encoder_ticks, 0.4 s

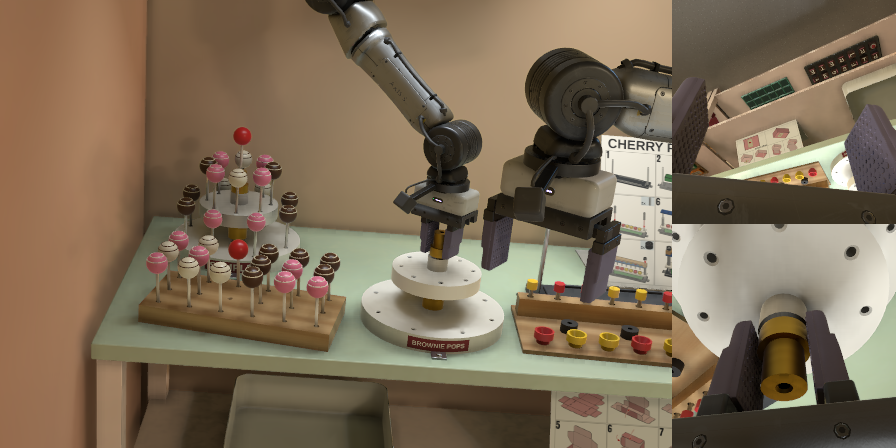R joints 6 58 -96 111 1 -53 -88, 53 -296 136, 0 0 -100, 1 -100 0, 30. L joints 49 18 -58 79 49 -96 48, 561 100 366, 0 0 -100, 0 -100 0, 94. Torso joints 746. Base. Camera 1417 456 724, -77 -54 -34, -60 80 8
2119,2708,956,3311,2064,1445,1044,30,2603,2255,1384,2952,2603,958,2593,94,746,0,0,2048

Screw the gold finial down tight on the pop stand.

2080,2707,1007,3312,2069,1442,1173,22,2603,2256,1384,2952,2603,958,2593,94,746,0,0,2048
